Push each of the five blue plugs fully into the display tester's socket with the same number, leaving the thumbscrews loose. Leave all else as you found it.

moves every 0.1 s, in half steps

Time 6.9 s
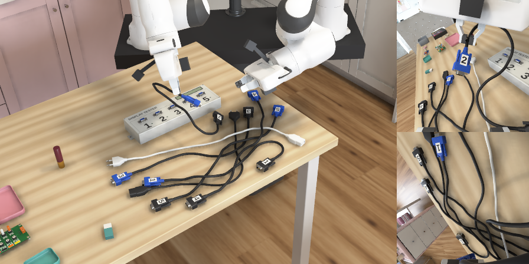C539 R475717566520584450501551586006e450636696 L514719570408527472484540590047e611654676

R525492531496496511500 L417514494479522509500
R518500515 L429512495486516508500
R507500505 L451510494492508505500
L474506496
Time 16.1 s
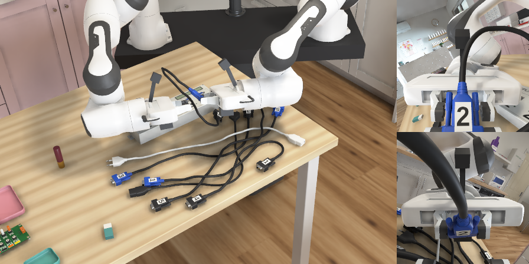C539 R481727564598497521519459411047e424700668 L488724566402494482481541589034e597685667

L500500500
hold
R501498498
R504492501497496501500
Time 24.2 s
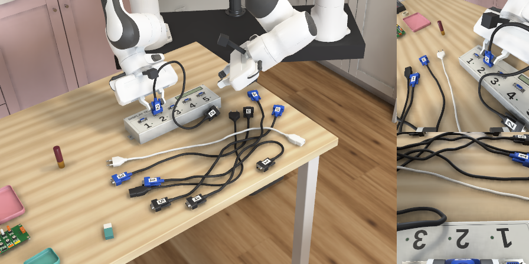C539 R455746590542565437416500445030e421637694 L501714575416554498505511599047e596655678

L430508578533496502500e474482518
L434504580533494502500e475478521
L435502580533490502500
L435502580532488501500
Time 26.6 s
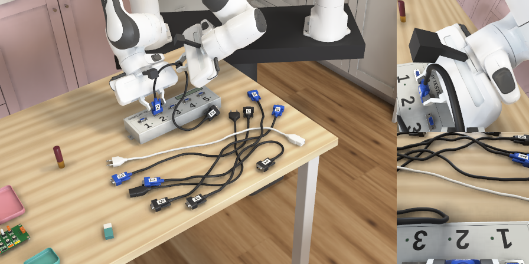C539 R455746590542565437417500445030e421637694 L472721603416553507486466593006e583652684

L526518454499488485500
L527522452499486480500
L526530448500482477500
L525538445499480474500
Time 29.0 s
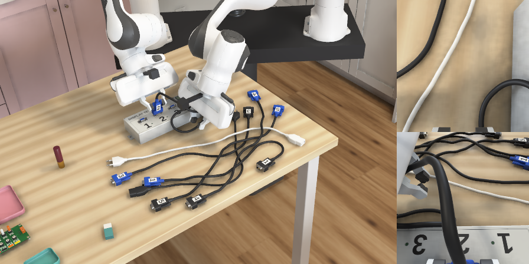C539 R456746589542564436417500445030e421637693 L484754574460589480436489576021e565681682

L499502502
R496494505498500499500 L502498501
R498500506495500496500 L509480499504498501500
R498504506490500492500 L516462497507496503500
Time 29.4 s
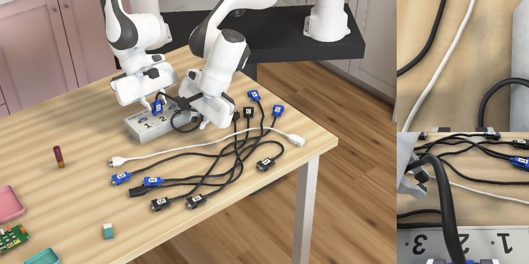C539 R456746589543563435417500445030e421637694 L485752575459589480436488576021e566679682

R498508506487500489500 L518458496514490508500
R495510509489500489500 L515466499524484511500
R495514509 L513472499527480514500
R495520509504502500500 L509472499527480514500
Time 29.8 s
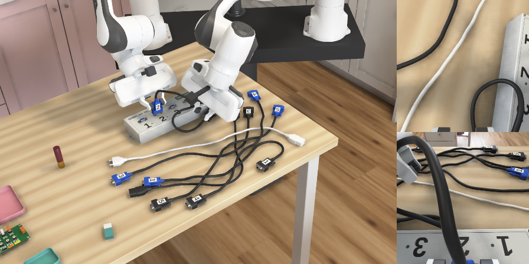C539 R455745589547554430417500445030e421636695 L488744575454588489430472565022e569675681

R496520509 L510474497527480514500
R496518509506500500500 L512476496529480515500
R498510506504500501500 L514474497529480515500
R499500502500500500500 L511472498525482514500
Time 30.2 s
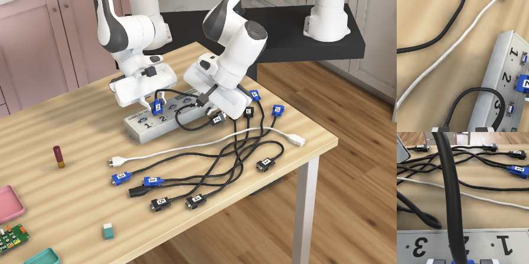C539 R455745589546555430417500445030e421636695 L490739574446584499425452545022e573675679

L511468498519486512500
R497498501 L511470498512490507500
L510482495505494504500
L503492499
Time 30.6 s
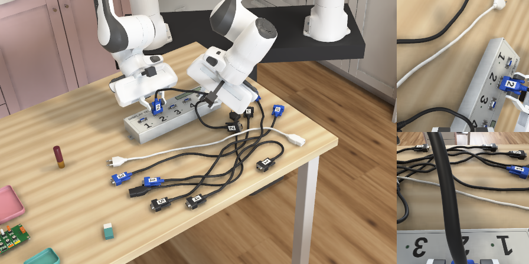C539 R455745589546555430417501445030e421636695 L492733574441581502425444534022e576672678

L503500499502500501500
hold
hold
hold
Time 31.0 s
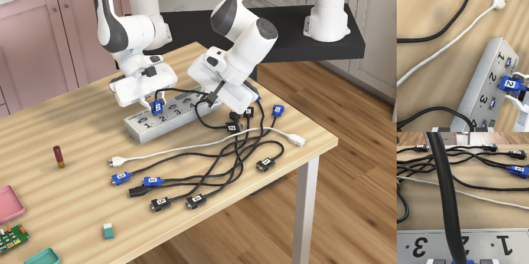C539 R455745589546555430417501445030e421636695 L492733574441581503425443533022e576672678

L497496501494508500500
L494494504489516502500
L492490505484522503500
L494492504480526501500
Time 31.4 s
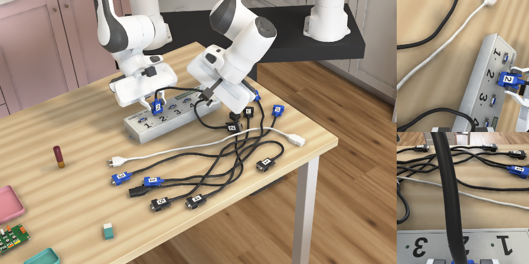C539 R455745589546555430417501445030e421636695 L491732575440580503430446546022e576672678

L496490505478528500500
L500488504478530500500
L506486502478530502500e500486504
L507488503478528502500
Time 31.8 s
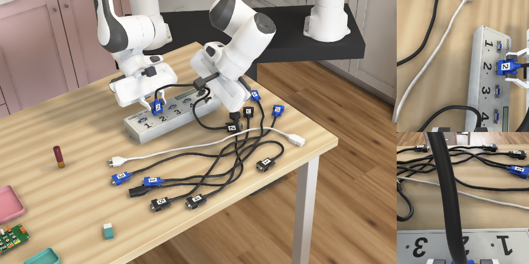C539 R455745589546555430417501445030e421636695 L491730575441581503442454567022e576669679

L508488501480528501500
L513494499480526501500
L511498498485520501500
L506498500489514500500
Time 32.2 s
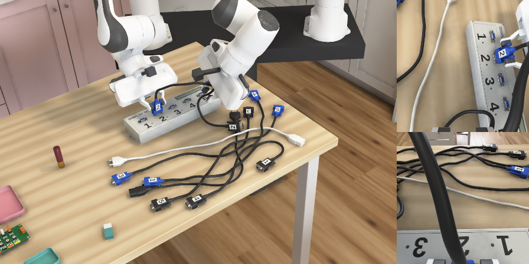C539 R455745589546555430417501445030e421636695 L493728576440580503460467585022e577667679

L503500499496508500500
hold
hold
L502500501500500500478
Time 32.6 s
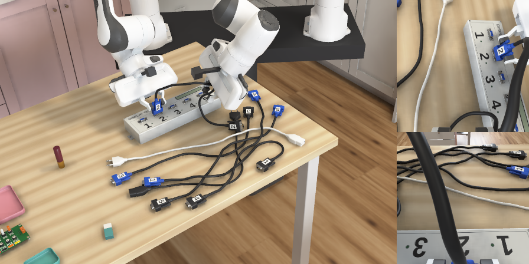C539 R455745589546555430417501445030e421636695 L493728576441580503463469588022e578667679

L503500499
hold
hold
hold
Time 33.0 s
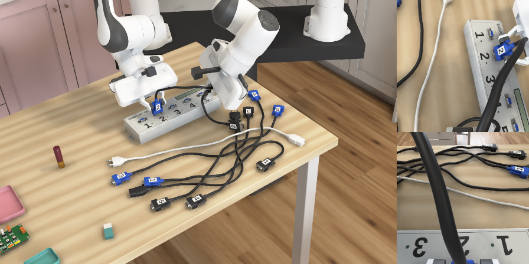C539 R455745589546555430417501445030e421636695 L493728576441580503463469588000e578667679

L503506499501496498500
L503514499499490497500
L501520498499488497500
L501522498500486496500
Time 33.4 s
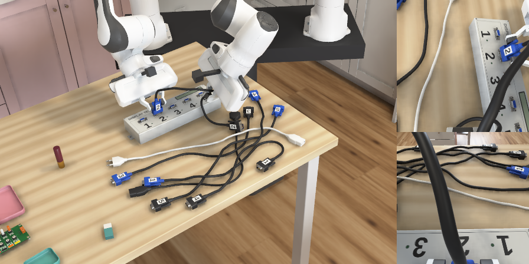C539 R455745589546555430417501445030e421636695 L493731575442581499457470585000e577666680

L503528497498482495500
L503530499498480495500
L501536498497476492500
L499542497497474492500
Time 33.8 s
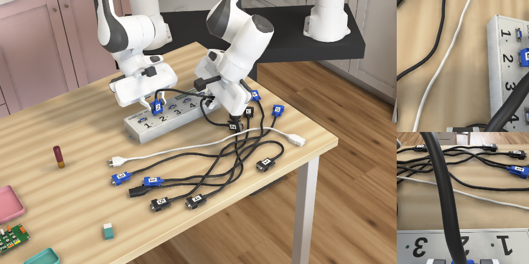C539 R455745589546555430417501445030e421636695 L494738575447584489443474578000e574665682

L499546497497474490500
L503548497497472490500
L500544500497474492500
L498542499497476492500
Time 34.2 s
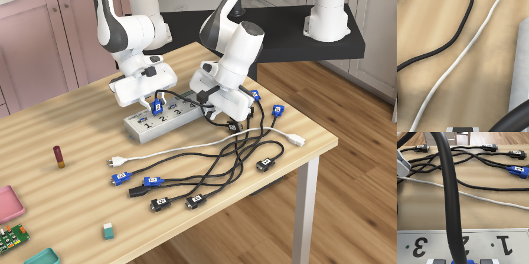C539 R455745589546555430417501445030e421636695 L494747574456587477426479564000e569668684

L499538497497478492500
L500534500498482493500
L500528500498484495500
L499524502498488495500
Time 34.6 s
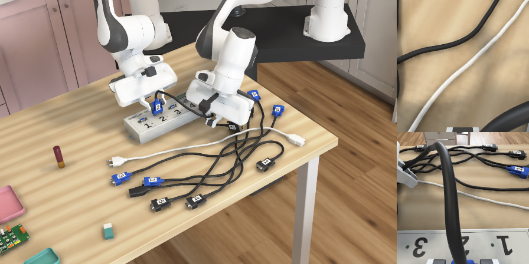C539 R455745589546555430417501445030e421636695 L495754573464588469416484552000e564673685

L499520502500492496500
L500512500499494497524
L500508500498496499500
L497504501
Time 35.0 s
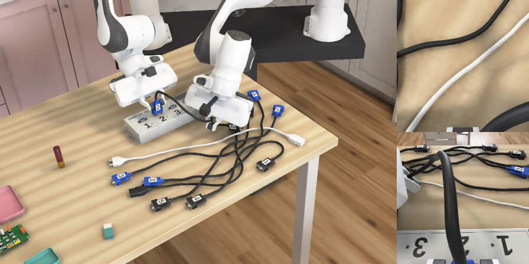C539 R455745589546555430417501445030e421636695 L495757573467589467413486548000e563675686

hold
hold
hold
hold
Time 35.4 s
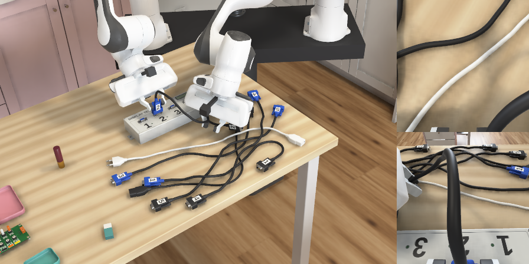C539 R455745589546555430417501445030e421636695 L495757573467589467413486548024e563675686

L494500504
L491500507
L492500505
hold
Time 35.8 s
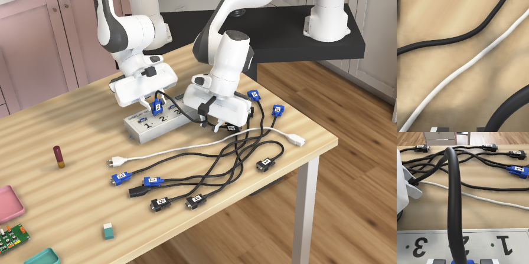C539 R455745589546555430417501445030e421636695 L493757574467589467413486548024e562675687

hold
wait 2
L499500502500500500532
hold
hold
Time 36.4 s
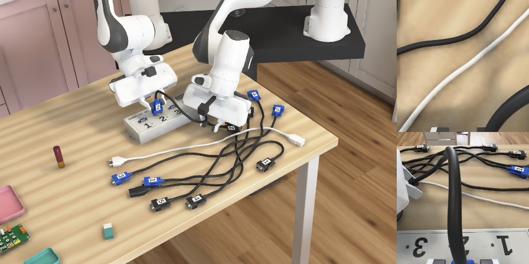C539 R455745589546555430417501445030e421636695 L493757574467589467413486548024e562675687

hold
hold
hold
hold
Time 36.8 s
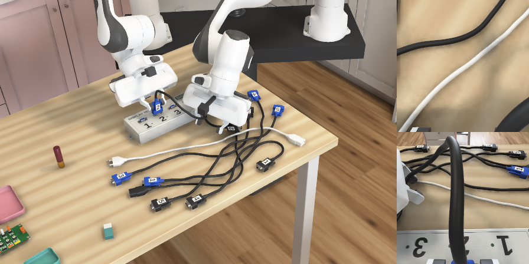C539 R455745589546555430417501445030e421636695 L493757574467589467413486548056e562675687

hold
L498502499
L493498495
L490494492
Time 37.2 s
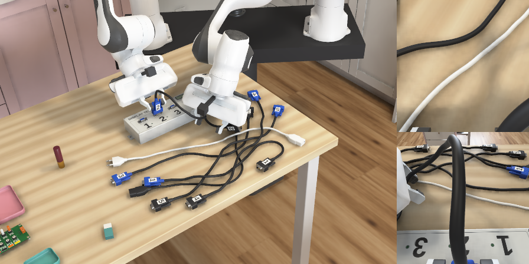C539 R455745589546555430417501445030e421636695 L493757574467589468413485548056e562675686

L491486495
R499500502 L496478499
R499504504 L510456508501498503500
R498508506502500501500 L522438515508492507500
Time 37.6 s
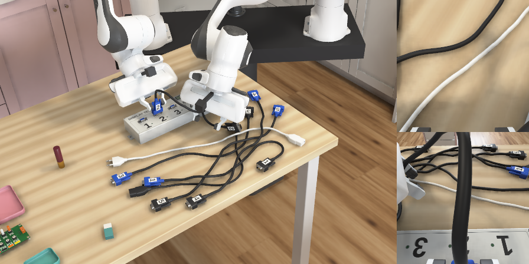C539 R455745589546555430417501445030e421636695 L492753573467589468413485548056e563672687

R496518509506500500500 L520438514515486512500
R495528513508500501500 L515458510520484514500
R494530515 L512468507522482515500
R496526511 L514466503522482517500
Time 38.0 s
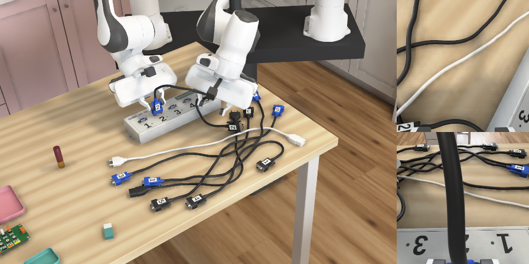C539 R455746589547555431417501445030e421636695 L496742576462589474411472536056e567662689

R498512506504500501500 L511468504523482517500e515480499
R500500500500500500500 L512472502523482517500
R501496498498500499500 L512472502522482517500
L515474501518484515500
